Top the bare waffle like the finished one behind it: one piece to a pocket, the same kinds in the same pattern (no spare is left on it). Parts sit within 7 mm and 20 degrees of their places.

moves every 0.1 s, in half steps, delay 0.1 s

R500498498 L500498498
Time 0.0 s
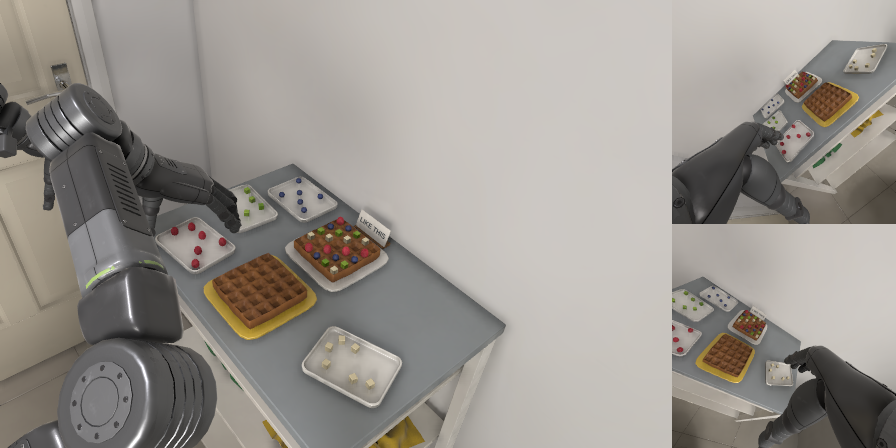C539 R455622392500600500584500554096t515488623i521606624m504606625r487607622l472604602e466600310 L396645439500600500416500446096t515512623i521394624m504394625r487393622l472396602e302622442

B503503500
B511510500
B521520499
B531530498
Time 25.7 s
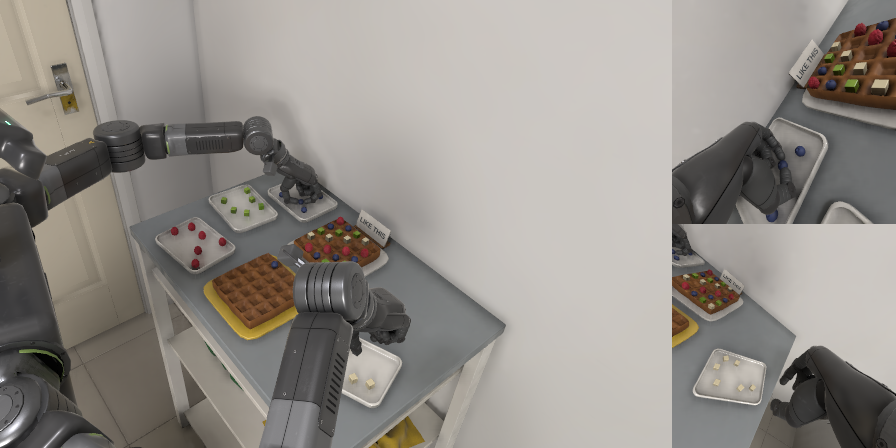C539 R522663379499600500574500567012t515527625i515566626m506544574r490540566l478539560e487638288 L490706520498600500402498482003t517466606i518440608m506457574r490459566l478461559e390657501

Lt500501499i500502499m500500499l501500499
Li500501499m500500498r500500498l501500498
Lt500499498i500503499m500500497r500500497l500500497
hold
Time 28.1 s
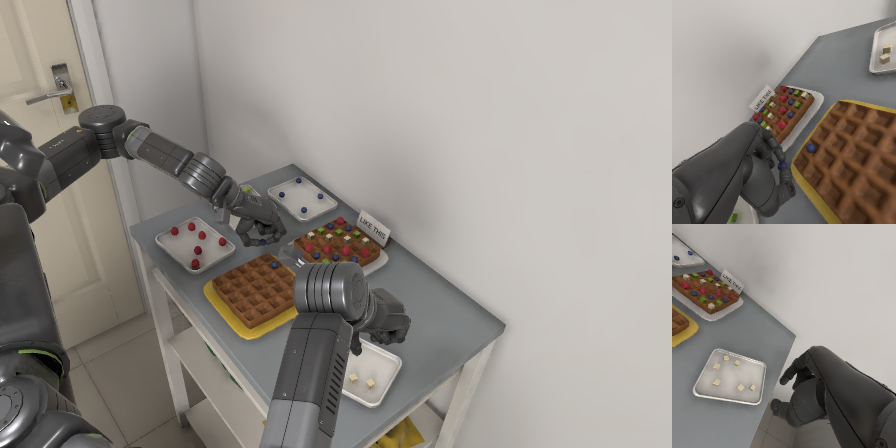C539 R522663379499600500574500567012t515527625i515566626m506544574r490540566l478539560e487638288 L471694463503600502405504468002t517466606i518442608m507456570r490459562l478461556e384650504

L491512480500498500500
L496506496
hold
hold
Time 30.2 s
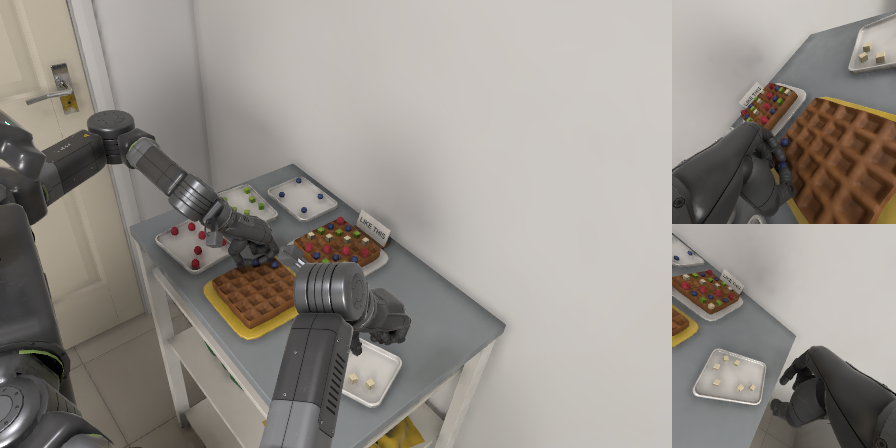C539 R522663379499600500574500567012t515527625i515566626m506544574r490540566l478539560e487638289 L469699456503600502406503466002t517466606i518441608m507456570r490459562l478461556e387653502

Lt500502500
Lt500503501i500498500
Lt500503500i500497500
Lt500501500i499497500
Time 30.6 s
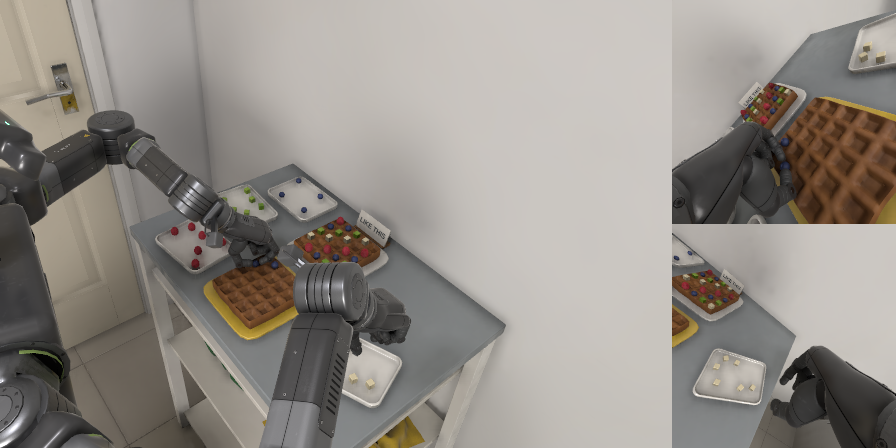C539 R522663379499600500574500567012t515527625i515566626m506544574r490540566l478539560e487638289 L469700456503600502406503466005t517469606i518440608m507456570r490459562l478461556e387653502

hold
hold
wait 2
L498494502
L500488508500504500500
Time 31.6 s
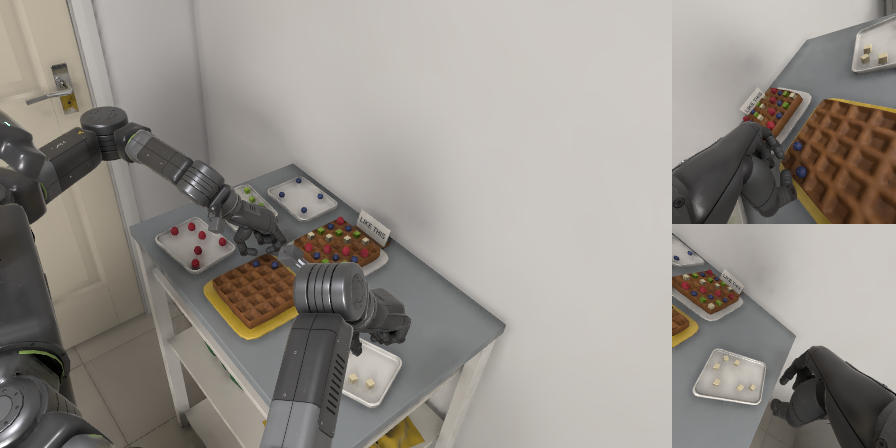C539 R522663379499600500574500567012t515527625i515566626m506544574r490540566l478539560e487638289 L472696463503600501403503476008t517469606i518437608m507457571r490459563l478461558e384652504

L535496590500530498500r500500502
L535498590500530498500
L535498588500530500500m500500501e502498500
L537498588500530500500
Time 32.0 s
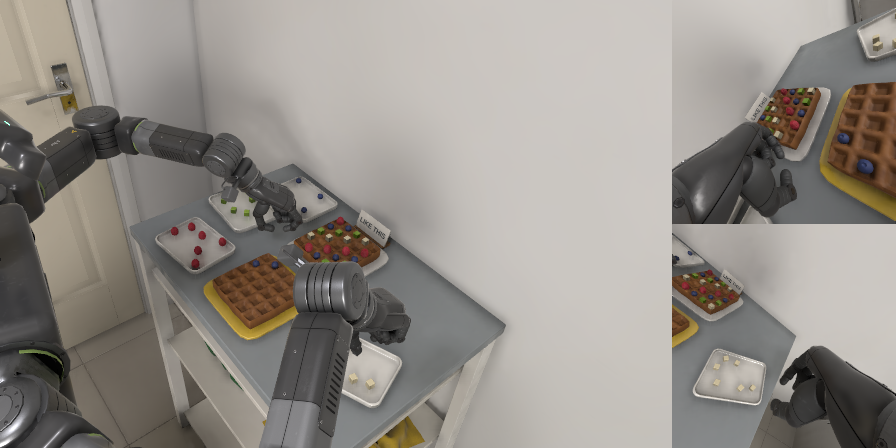C539 R522663379499600500574500567012t515527625i515566626m506544574r490540566l478539560e487638289 L480696482503600500400503497008t517469606i518437608m507457574r490459566l479461559e379652505

L537500588502530498500
L535506588502528498500
L535518588502530500500
L534526582502528500500
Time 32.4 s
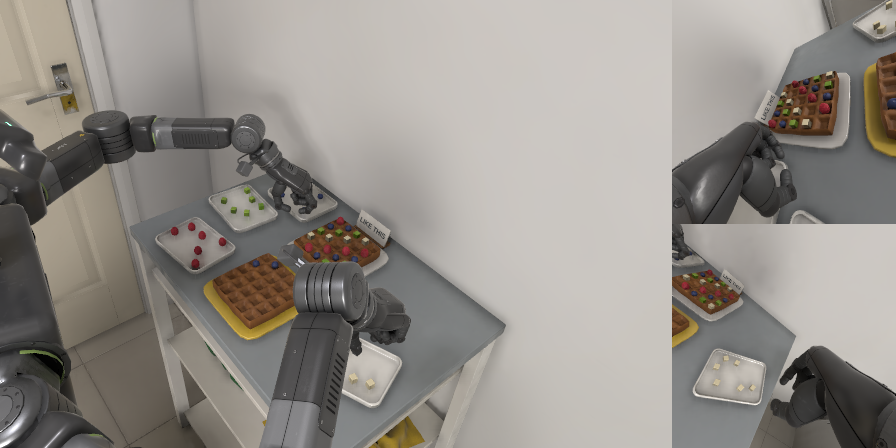C539 R522663379500600500574500567012t515527625i515566626m506544574r490540566l478539560e487639289 L488697500503600499402503518008t517469606i518437608m507457574r490459566l479461559e384653503

L523524559502524500500
L512516535502518498500
L503506516
hold
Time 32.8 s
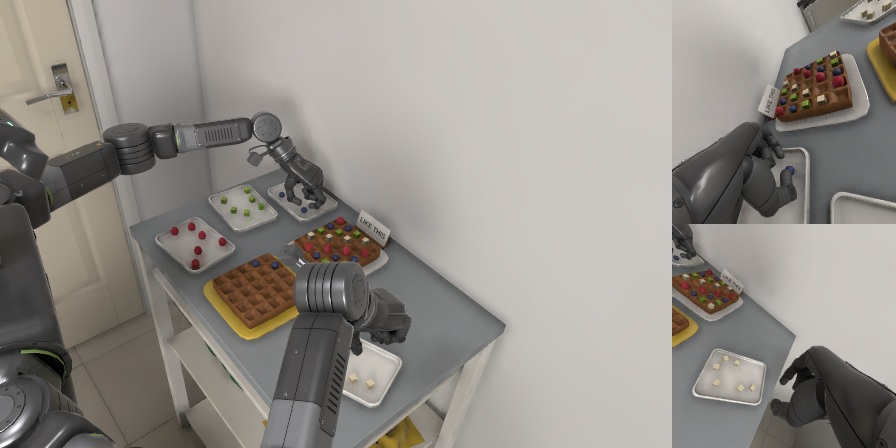C539 R522663379499600500574500567012t515527625i515566626m506544574r490540566l478539560e487639288 L493701511503600499406503533008t517469606i518437608m507457574r490459566l479461559e396657498

hold
hold
L498498500500500500500
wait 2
L496508498
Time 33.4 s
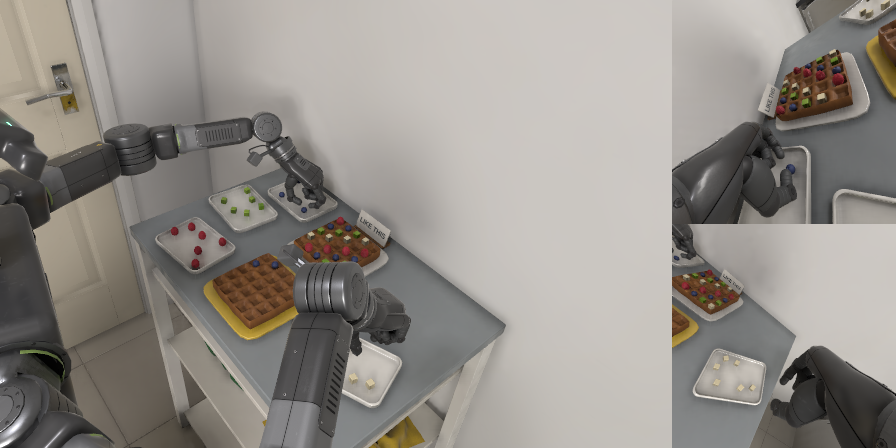C539 R522663379499600500574500567012t515527625i515566626m506544574r490540566l478539560e487639288 L493702511503600499406503534008t517469606i518437608m507457574r490459566l479461559e397657498

L496518498
L496520498
L498512498
L498506498
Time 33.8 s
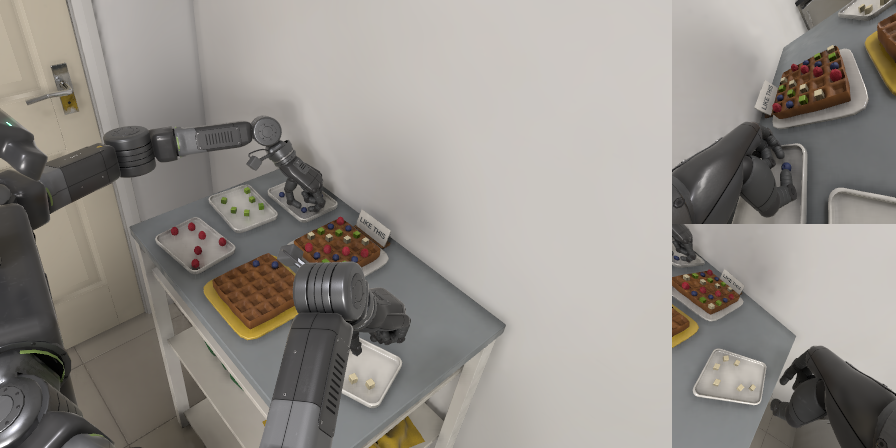C539 R522663379499600500574500567012t515527625i515566626m506544574r490540566l478539560e487639288 L493705511503600499406503534008t517469606i518437608m507457574r490459566l479461559e396659498

hold
hold
Lt500495500i500505500
L498500500
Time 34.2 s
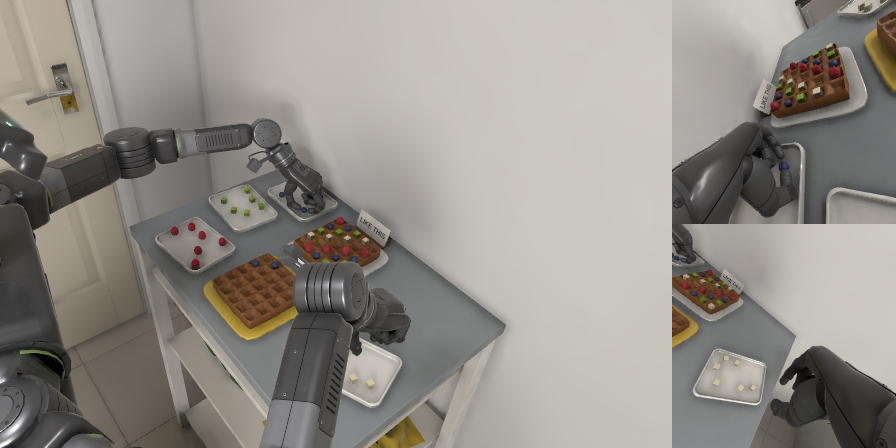C539 R522663379499600500574500567012t515527625i515566626m506544574r490540566l478539560e487639288 L493706511503600499406503534007t517469606i518437608m507457574r490459566l479461559e396659498

Li501505500
Lt500502500i500501499
Lt500501499i500502498m500500498r500500499l500500499
Lm500500497r500500498l500500498
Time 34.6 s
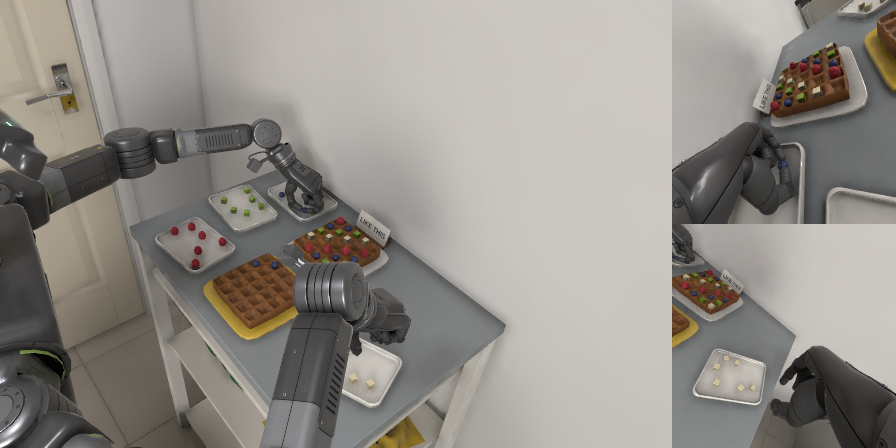C539 R522663379499600500574500567012t515527625i515566626m506544574r490540566l478539560e487639288 L493706511503600499406503534003t517467606i518441608m507457574r490459566l479461559e396659498

Lt500499499r500500497
Li500501500m500500497l500500498
hold
Li500502500r499500499
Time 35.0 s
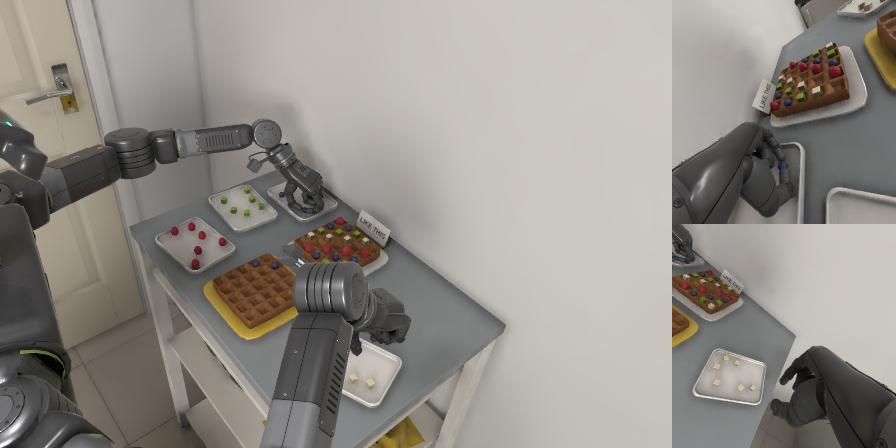C539 R522663379499600500574500567012t515527625i515566626m506544574r490540566l478539560e487639288 L493706511503600499406503534003t517467606i518441607m507457571r490459563l479461557e396660498

hold
Ll500499499
L498492500
L498484496
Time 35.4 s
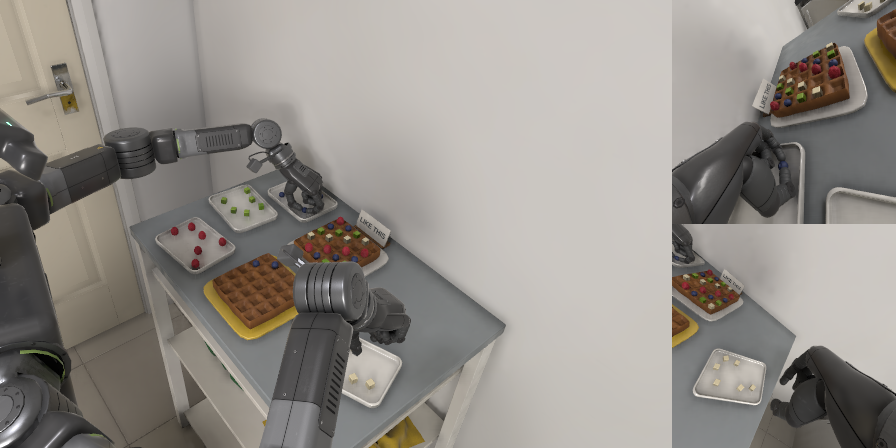C539 R522663379499600500574500567012t515527625i515566626m506544574r490540566l478539560e487639288 L493706511503600499406503534003t517467606i518441608m507457570r490460562l478460556e396660498

L495464486t501498500
L492448470e484472509
L491444440e479468513
L487452411
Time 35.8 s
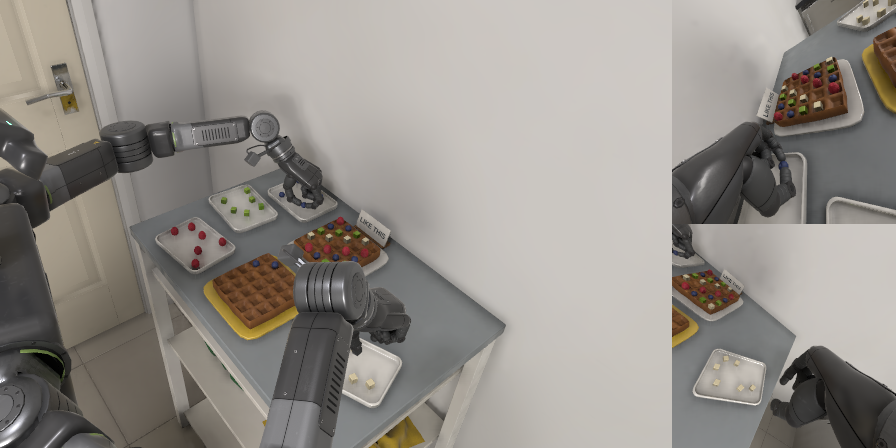C539 R522663379499600500574500567012t515527625i515566626m506544574r490540566l478539560e487638288 L492700508503600499406503534002t518466606i518441608m507457570r490460562l478460556e394656499

L486472395
L486486391
L484496389
L484496389
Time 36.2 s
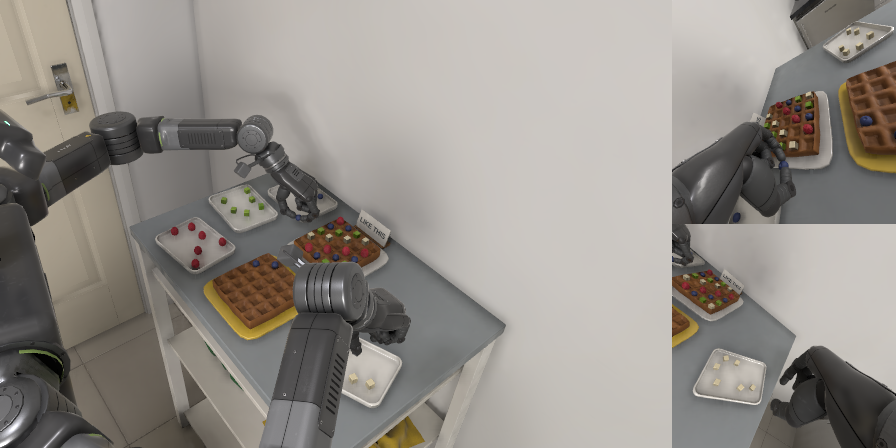C539 R522663379499600500574500567012t515527625i515566626m506544574r490540566l478539560e487638288 L490693485503600500406503534002t518466606i518441608m507457570r490460562l478460556e389653501

L484498387e508488498
L486498387e518486493
L486498389e525488489
L486498389
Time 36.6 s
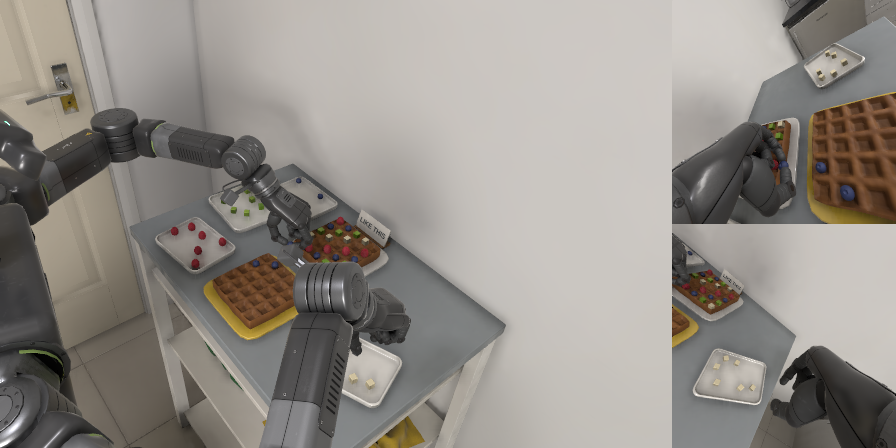C539 R522663379499600500574500567012t515527625i515566626m506544574r490540566l478539560e487638288 L487693461503600500406503534002t518466606i518441608m507457570r490460562l478460556e390651501

L484500389
L484502393
L487510401
L488518419
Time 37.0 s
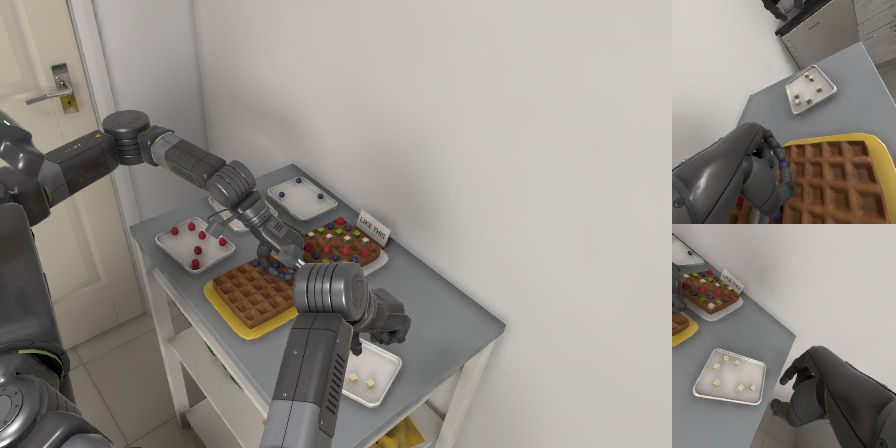C539 R522663379499600500574500567012t515527625i515566626m506544574r490540566l478539560e487638288 L484694438504600500406503534002t518466606i518441608m507457570r490460562l478460556e398650497

L491518448
L495512478
hold
hold
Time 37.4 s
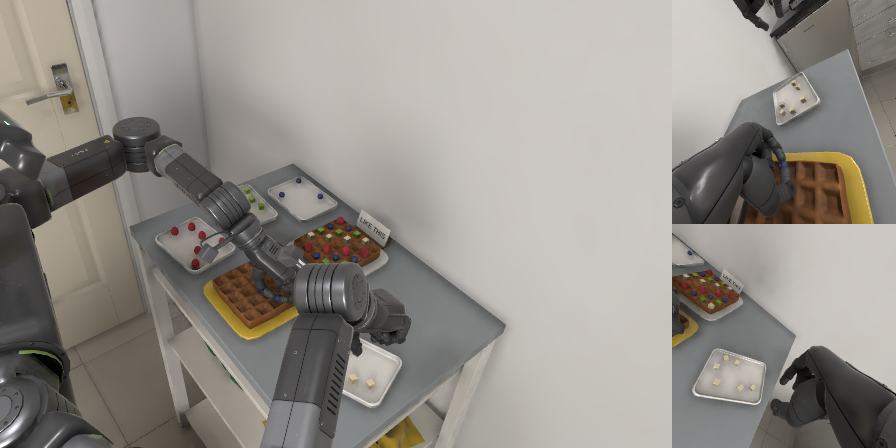C539 R522663379499600500574500567012t515527625i515566626m506544574r490540566l478539560e487638289 L483697428503600499406503534002t518466606i518441608m507457570r490460562l478460556e403652494

hold
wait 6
L496498502
Lt499498499i500503499
hold
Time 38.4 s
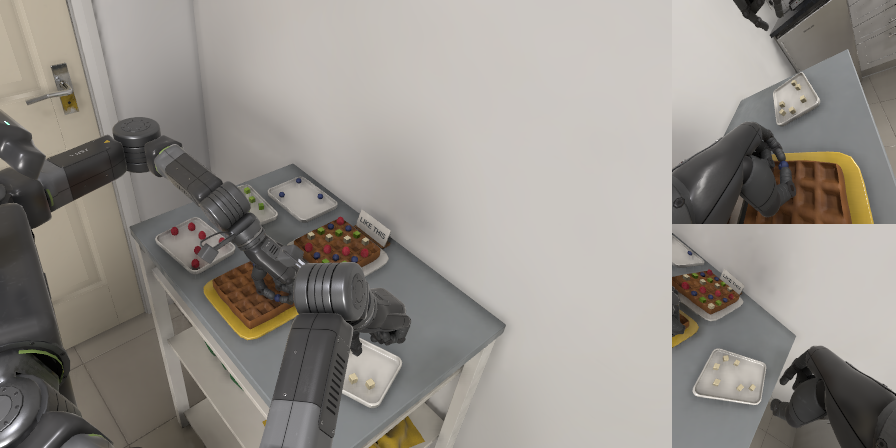C539 R522663379499600500574500567012t515527625i515566626m506544574r490540566l478539560e487638288 L483697429503600499406503534002t518466606i518441608m507457570r490460562l478460556e403652494

hold
L494504500e498496502
L492508500
L494508502
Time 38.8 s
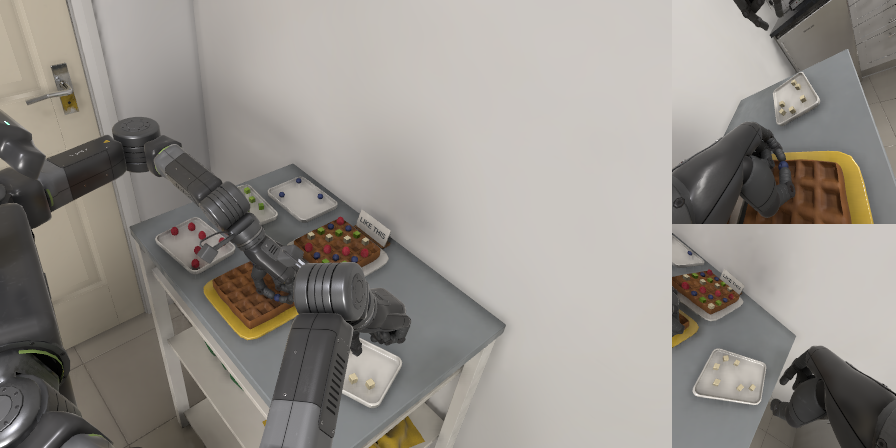C539 R522663379499600500574500567012t515527625i515566626m506544574r490540566l478539560e487638288 L483698429503600499406503534002t517466606i518442608m507457570r490460562l478460556e403651494

L496506502
L496504500
hold
L498498500
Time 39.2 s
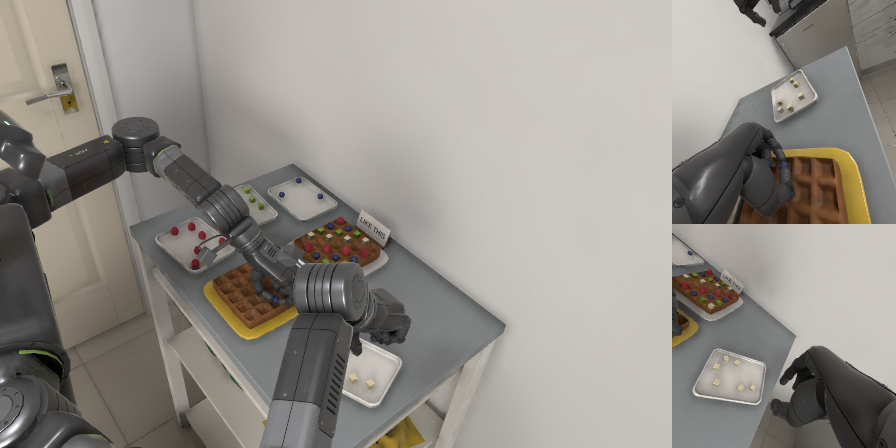C539 R522663379499600500574500567012t515527625i515566626m506544574r490540566l478539560e487638288 L482699429503600499406503534002t517466606i518442608m507457570r490460562l478460556e403652495

hold
Lt500499500i500502499
L498498500i500501500
L498500500t500501500i500499500
Lt500502500i500498500
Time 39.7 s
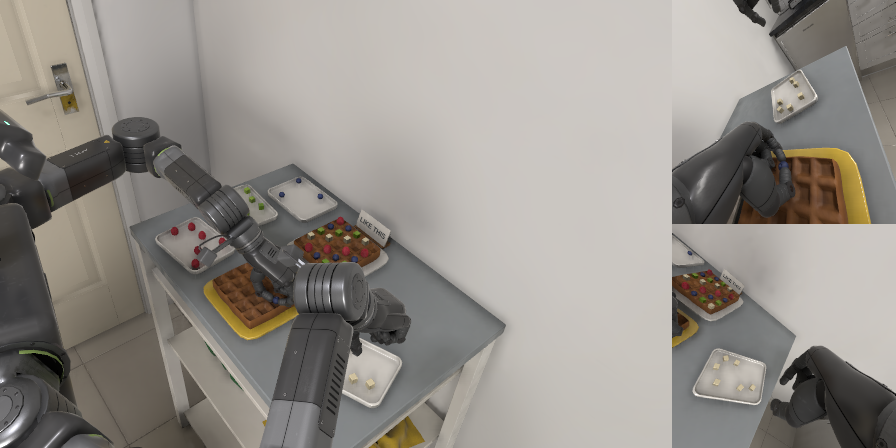C539 R522663379499600500574500567012t515527625i515566626m506544574r490540566l478539560e487638289 L482699429503600499406503534002t517466606i518441609m507457570r490460562l478460556e403652494

Lt500502500i500497500
L498494500t500503500
L498488502t500503500i499496500
L497480512t500502500i499496500m500500501r500500501l500500501
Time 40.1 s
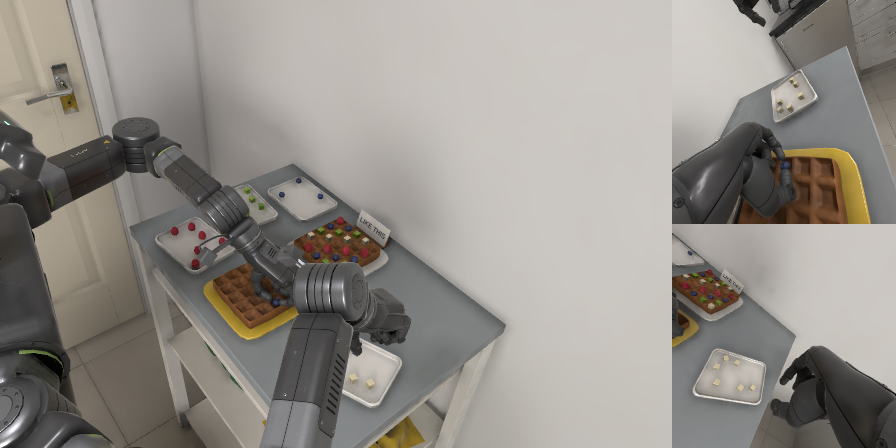C539 R522663379499600500574500567012t515527625i515566626m506544574r490540566l478539560e487638289 L482699429503600499406503534006t517469606i518439608m507457570r490460562l478460556e403652494

L496478528500498502500m500500503r500500502l500500502
L495482560500496504500m500500503
L495490590500494504500i500500499m500500503r500500502
L494496606502494504500r500500502l501500501
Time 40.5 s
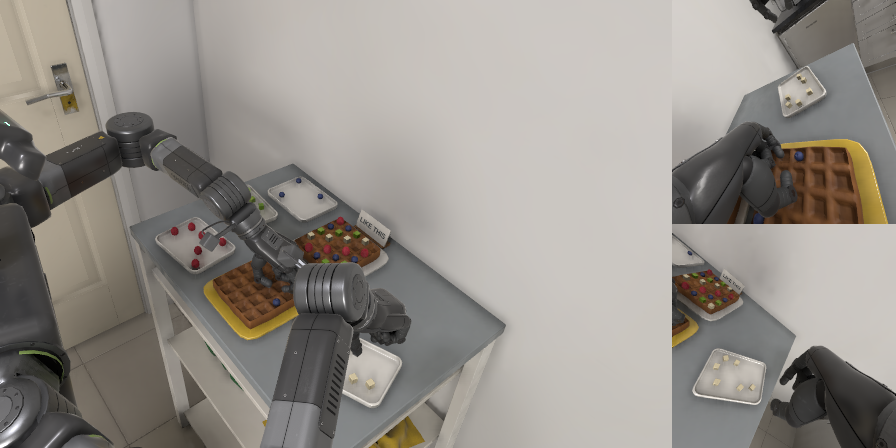C539 R522663378499600500574500567012t515527625i515566626m506544574r490540566l478539560e487638289 L482696435502600500405502533010t517471606i517435609m507457572r490460564l478460557e400650496

L492498609502496504500e453496523
L492498611502496504500e453494521
L492496613500494504500r500500501l500501501
L492496609500494504500
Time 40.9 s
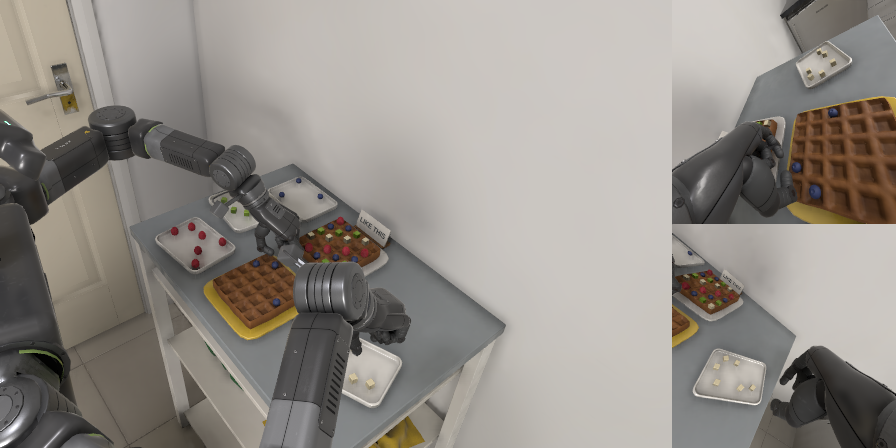C539 R522663379499600500574500567012t515527625i515566626m506544574r490540566l478539560e487638288 L481696461499600501404498529010t517471606i518435608m507457574r490460565l479460558e389650502

L492498613502494504500
L494498610502494504500
L494498608502494504500
L492498611502496504500e492496502
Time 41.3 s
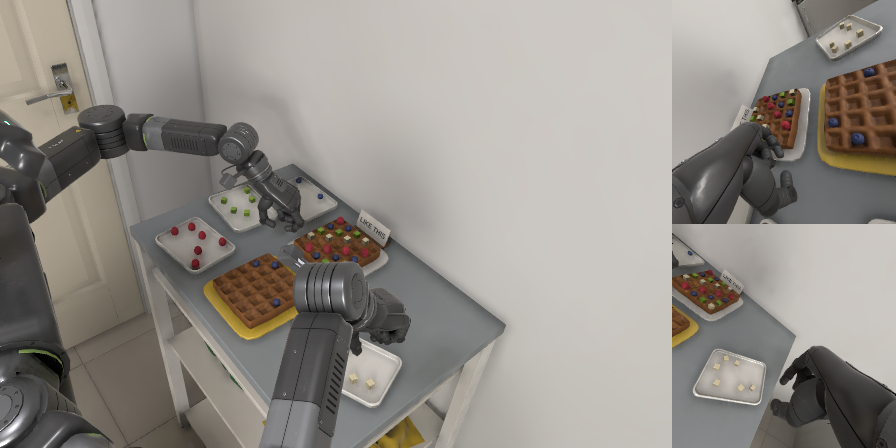C539 R522663379499600500574500567012t515527625i515566626m506544574r490540566l478539560e487638288 L480695484495600501403495524010t517471606i518435608m507457574r490460566l478461559e383651504

L492498611502496504500
L494500610502494504500
L494506606502494506500
L494518604502494504500
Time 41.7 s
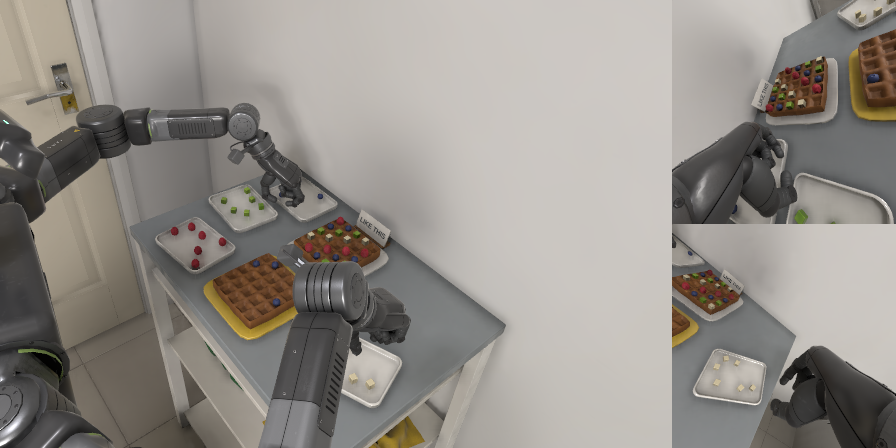C539 R522663379500600500574500567012t515527625i515566626m506544574r490540566l478539560e487638288 L478696507492600502403492521010t517471606i518435608m507457574r490460566l478461559e382651504

L493528599502496504500
L494526570502496504500
L496514544
L499504518
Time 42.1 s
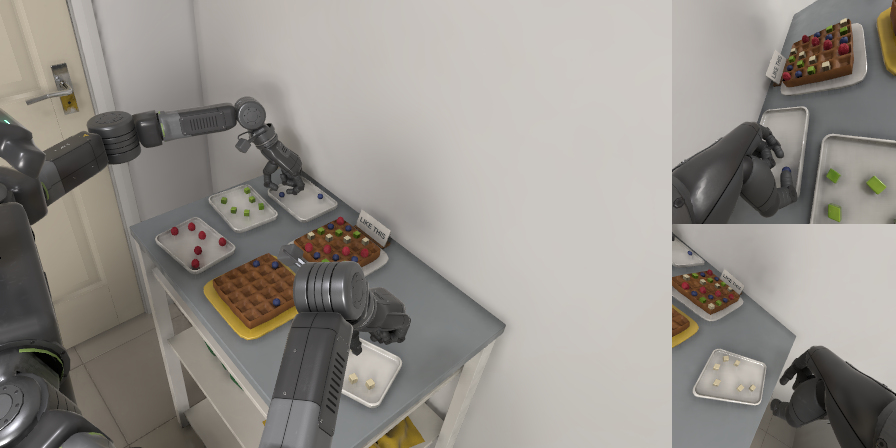C539 R522663379499600500574500567012t515527625i515566626m506544574r490540566l478539560e487638288 L477701525489599502402489518010t517471606i518435608m507457574r490460566l478461559e387653502

hold
hold
hold
hold
hold
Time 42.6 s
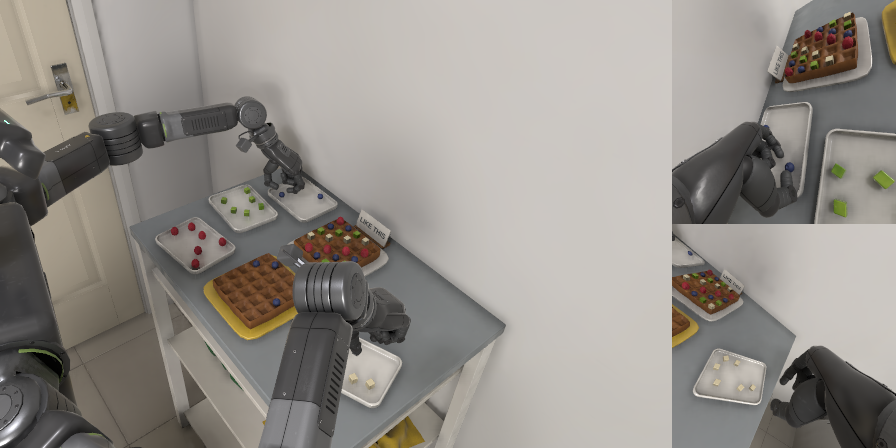C539 R522663379500600500574500567012t515527625i515566626m506544574r490540566l478539560e487638288 L477702527489599503402489517010t517471606i518435608m507457574r490460566l478461559e389653502

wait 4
L498496498
hold
hold
hold
L498510498498500496500
L498518498498500492500
L498520498
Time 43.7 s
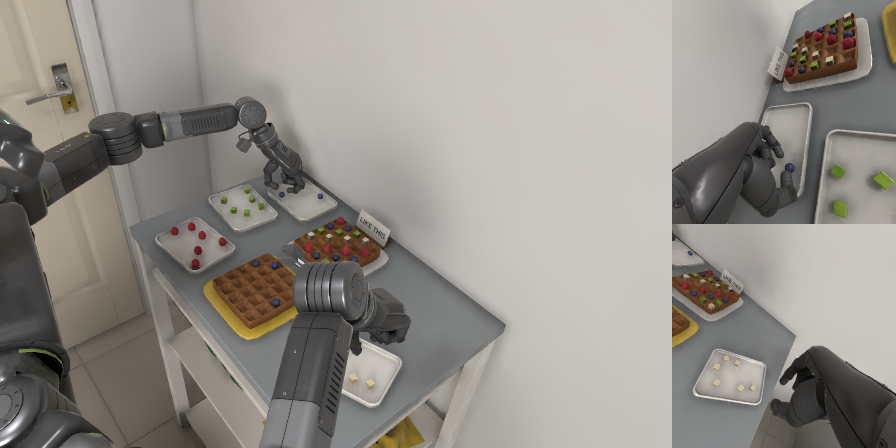C539 R522663379499600500574500567012t515527625i515566626m506544574r490540566l478539560e487638288 L477702526490599502402490518010t517471606i518435608m507457574r490460566l478461559e388654502

L498510500500498496500e494502502
L498506498
hold
hold
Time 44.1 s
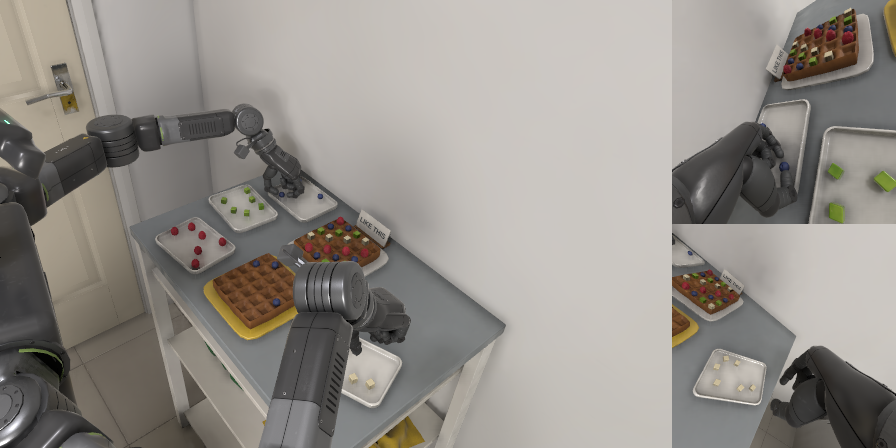C539 R522663379499600500574500567012t515527625i515566626m506544574r490540566l478539560e487638288 L477705526493600501402493517010t517471606i518435608m507457574r490460566l478461559e386655502

hold
Lt500495500i500505500
hold
Li501505500
Li501505500
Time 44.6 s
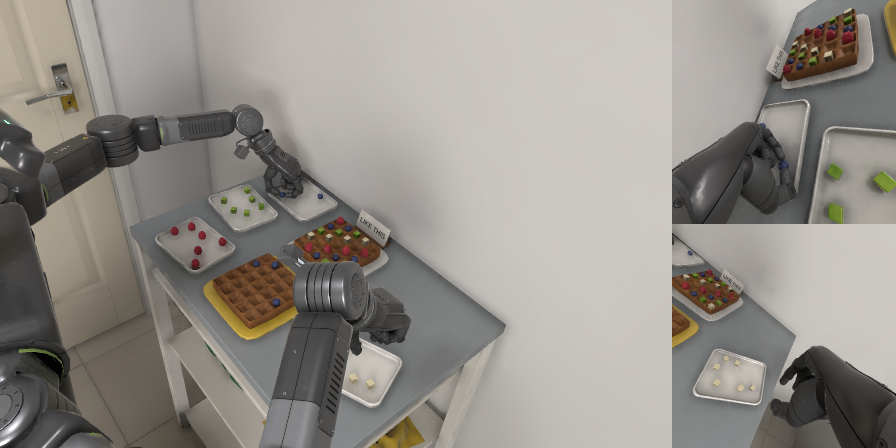C539 R522663379500600500574500567012t515527625i515566626m506544574r490540566l478539560e487638288 L477706526493600501402493517004t517467606i518440608m507457574r490460566l478461559e386655502

Lt500501500i500501500
Lt501501499i500501499m500500499r500500499
Lm500500498r500500497l501500498
Lt500499499i500503499m500500497
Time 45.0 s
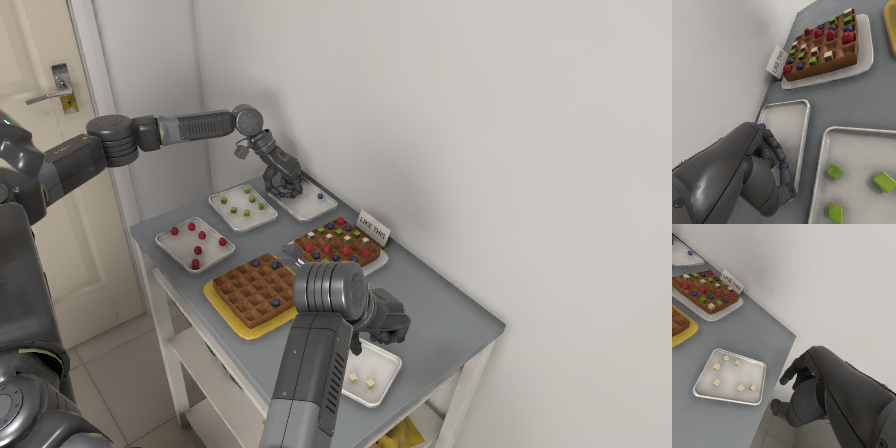C539 R522663379500600500574500567012t515527625i515566626m506544574r490540566l478539560e487638288 L477706526493600501402493517004t518468606i518441608m507457573r490460566l478461559e386655502

Lr500500497l501499498
Lm500500498r500499498l500499498
hold
hold
L498492500
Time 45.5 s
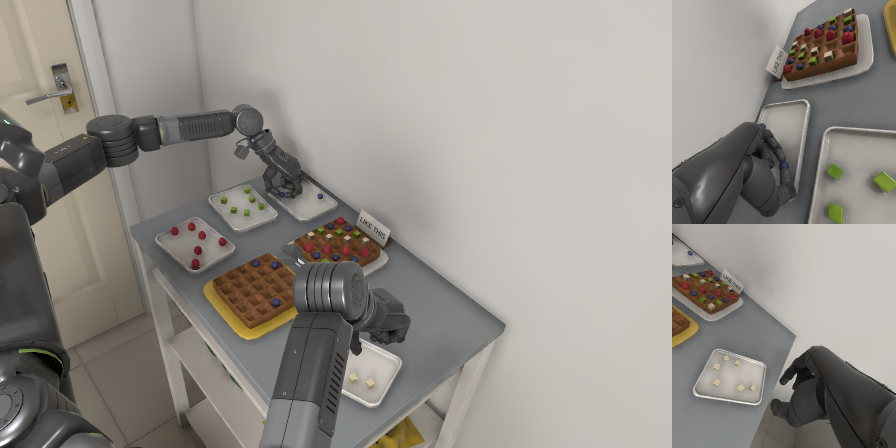C539 R522663379499600500574500567012t515527625i515566626m506544574r490540566l478539560e487638288 L477706526493600501402493517003t518467606i518442608m507457570r490459562l478460556e386655502

L498484498
L497464486500498500500
L496448470500494498500
L495442438502488498500
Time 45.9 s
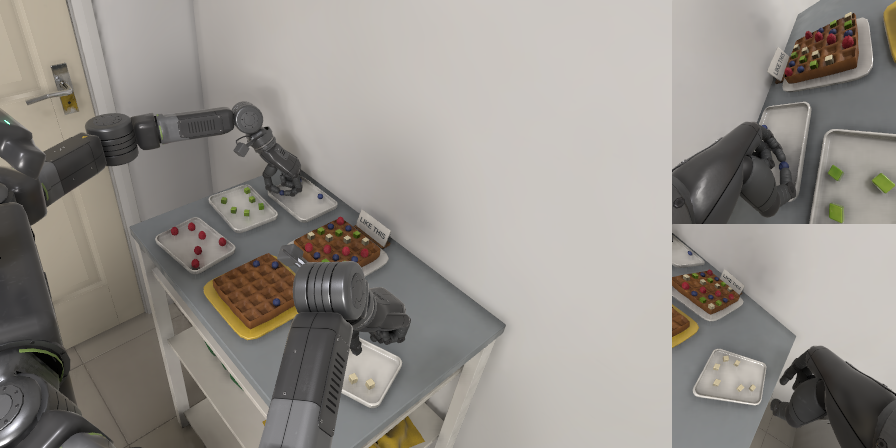C539 R522663379499600500574500567012t515527625i515566626m506544574r490540566l478539560e487638288 L477703525493600501402493516003t518467606i518442608m507457570r490459562l478460556e386654503

L491452408502484498500
L492468390500484496500e460476510
L492486386498484496500
L492496384498484496500
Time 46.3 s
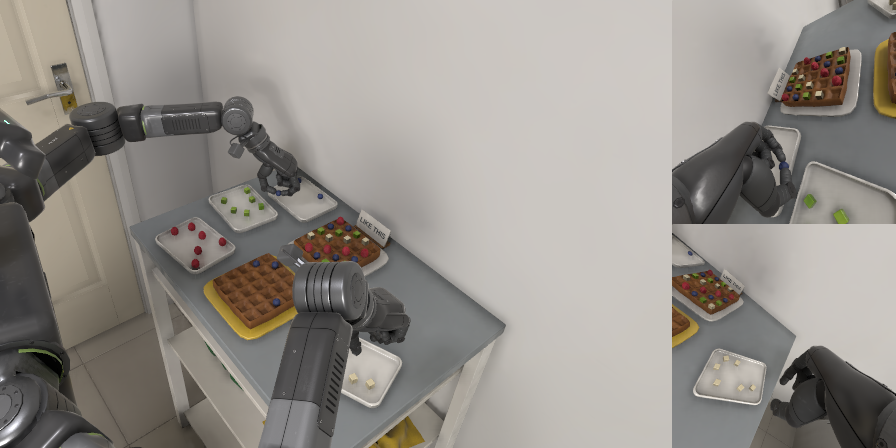C539 R522663379500600500574500567012t515527625i515566626m506544574r490540566l478539560e487638288 L476693508495600502400495506003t518467606i518442608m507457570r490459562l478460556e377649505

L492498384500484496500
L492498384500482496500
L492498384498482498500
L492498384498484498500e538490490
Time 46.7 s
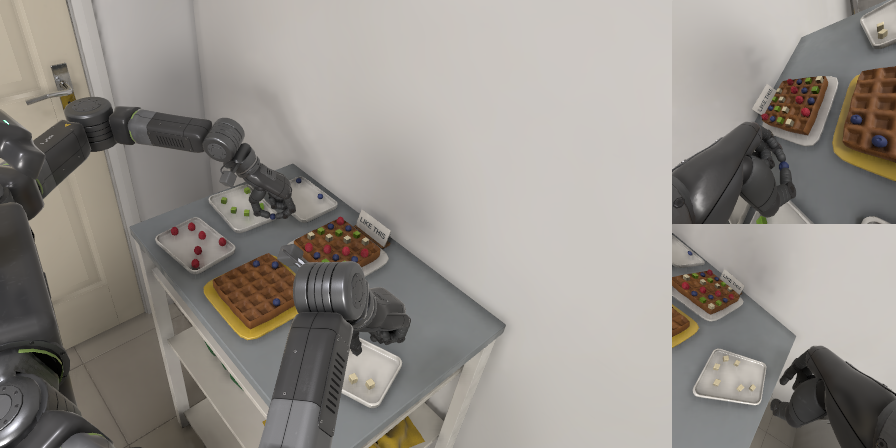C539 R522663379499600500574500567012t515527625i515566626m506544574r490540566l478539560e487638288 L475693487498600502400498496003t518467606i518442608m507457570r490459562l478460556e376647505

L492498386500484498500e545488488
L490498384500484496500e557490481
L490498384500482496500
L490500384500482496500
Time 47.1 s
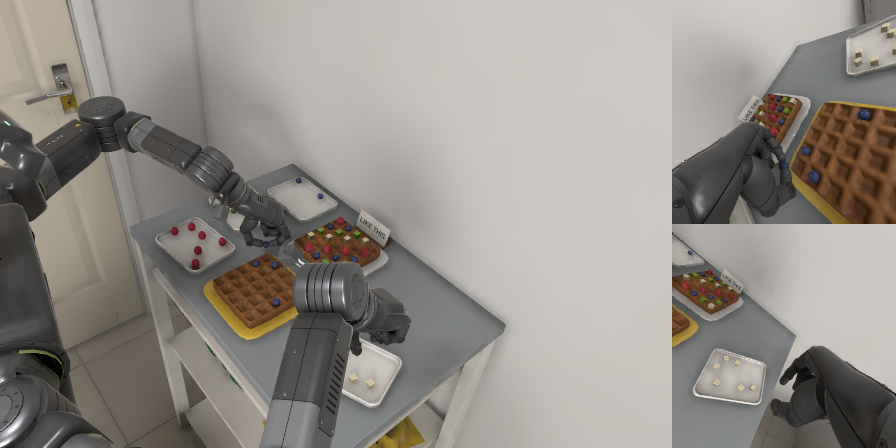C539 R522663379499600500574500567012t515527625i515566626m506544574r490540566l478539560e487638289 L474693460500600501401500483003t518467606i518442608m507457570r490459562l478460556e386646503

L492502388498484498500
L493510398498484498500
L494516416500484496500e572502454
L493518446500490498500
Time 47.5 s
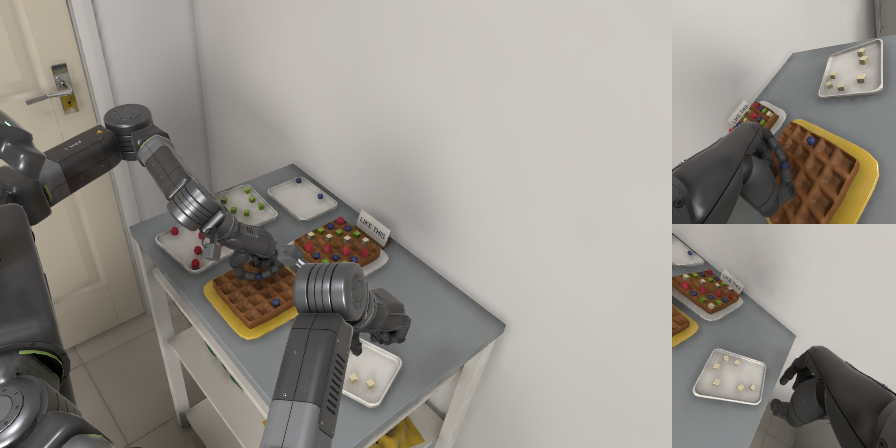C539 R522663379499600500574500567012t515527625i515566626m506544574r490540566l478539560e487638289 L473694437502600501404502471003t518467606i518442608m507457570r490459562l478460556e402646495

L495512478500494500500
L496506496
hold
hold
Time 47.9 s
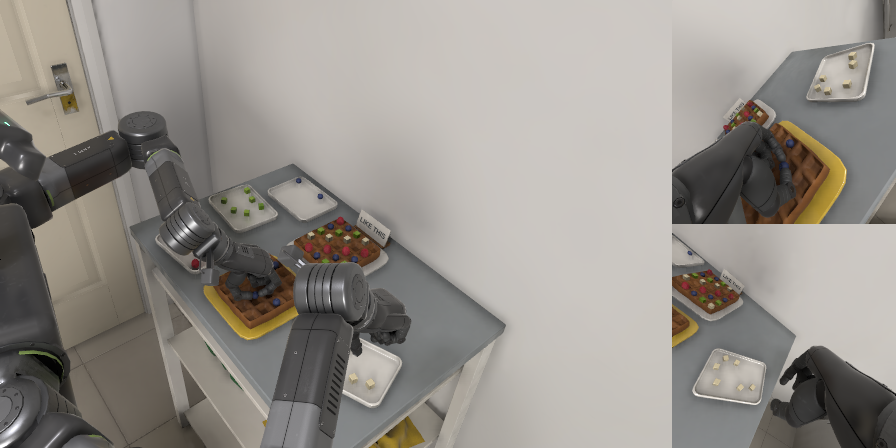C539 R522663379499600500574500567012t515527625i515566626m506544574r490540566l478539560e487638289 L472697430503600502406503465003t518467606i518442608m507457570r490459562l478460556e409646490

hold
L498498500
hold
L498498502500500498500
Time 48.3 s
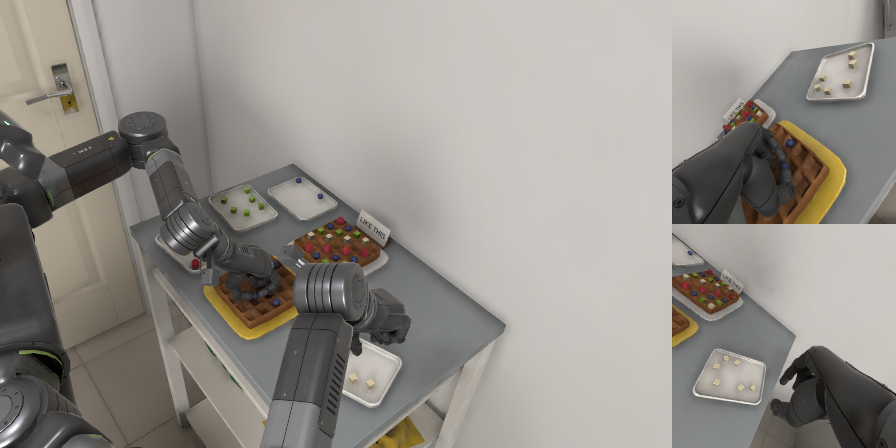C539 R522663379499600500574500567012t515527625i515566626m506544574r490540566l478539560e487638289 L472697430503600502406503466003t518467606i518442608m507457570r490459562l478460556e409646490

hold
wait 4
L496498502
hold
hold
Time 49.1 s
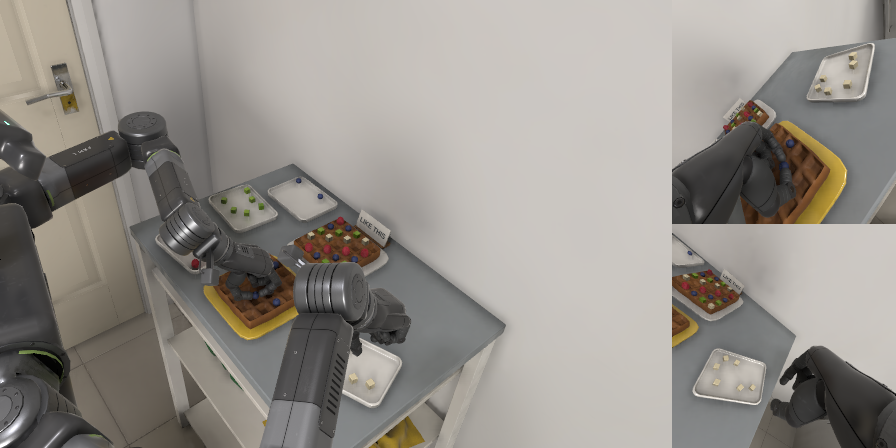C539 R522663379499600500574500567012t515527625i515566626m506544574r490540566l478539560e487638289 L472697430503600502406504466003t518467606i518442608m507457570r490459562l478460556e408647491

hold
L498504500
L498510500
L498512500
L498508500
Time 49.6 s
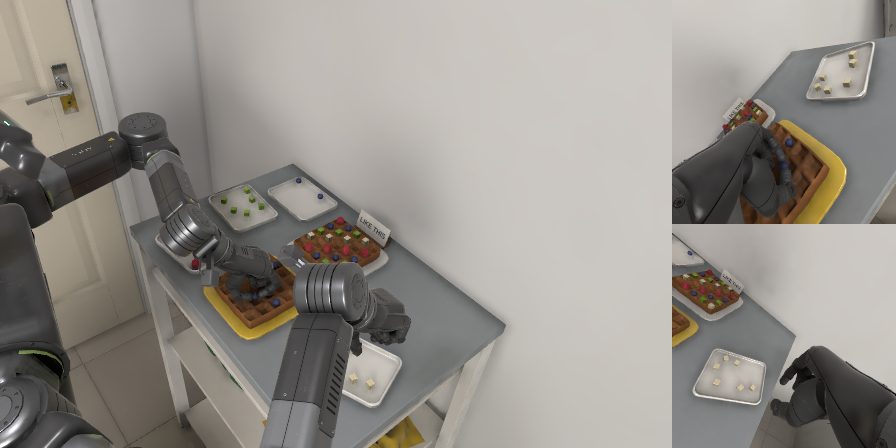C539 R522663379499600500574500567012t515527625i515566626m506544574r490540566l478539560e487638289 L472698430503600502406504466003t518467606i518442608m507457570r490459562l478460556e408647491

hold
L498500500
hold
hold
Lt500499500i500502499
